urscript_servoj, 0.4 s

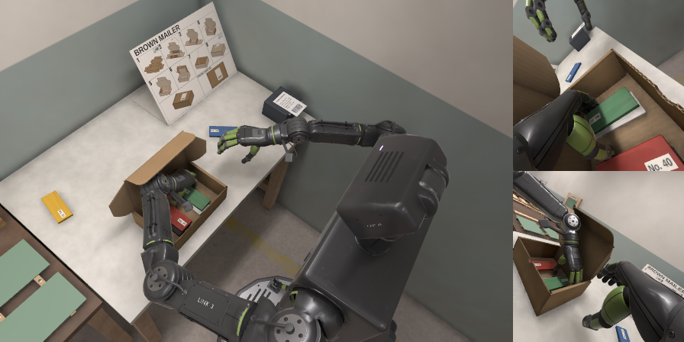R joints 6 62 -22 121 57 -26 7, 458 -205 945, 37 34 -86, 74 46 50, 77, tips 15 1 125, 21 94 125, 4 92 125, -13 93 122, -28 94 107. L joints 61 8 -74 54 91 -55 -59, 537 -52 817, 6 -2 -100, 0 100 -2, 76, tips 15 0 124, 21 -90 126, 4 -92 125, -13 -94 121, -27 -93 108. Torso joints 451. Base. Camera 120 381 1883, 22 -52 -83, -83 -55 13
servoj([0.1081, 1.0788, -0.3792, 2.1203, 0.9889, -0.4582, 0.1245]) # right
rq_move(49) # right
set_thumb([0.015, 0.001, 0.125]) # right
set_index([0.021, 0.094, 0.125]) # right
set_middle([0.004, 0.092, 0.125]) # right
set_ring([-0.013, 0.093, 0.122]) # right
set_little([-0.028, 0.094, 0.107]) # right
servoj([1.0680, 0.1407, -1.2945, 0.9367, 1.5834, -0.9645, -1.0251]) # left
rq_move(54) # left
set_thumb([0.015, 0.000, 0.124]) # left
set_index([0.021, -0.090, 0.126]) # left
set_middle([0.004, -0.092, 0.125]) # left
set_ring([-0.013, -0.094, 0.121]) # left
set_little([-0.027, -0.093, 0.108]) # left
set_torso([0.451])
set_base([0.000, 0.000, 0.0000])

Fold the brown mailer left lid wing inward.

servoj([0.1169, 1.0771, -0.3835, 2.1172, 0.9934, -0.4650, 0.1225]) # right
set_index([0.021, 0.093, 0.126]) # right
set_little([-0.028, 0.094, 0.108]) # right
servoj([1.0474, 0.1485, -1.2908, 0.9391, 1.5877, -0.9513, -1.0430]) # left
rq_move(50) # left
set_thumb([0.015, -0.001, 0.125]) # left
set_index([0.021, -0.093, 0.125]) # left
set_little([-0.028, -0.094, 0.107]) # left
set_base([0.000, 0.000, -0.0002])
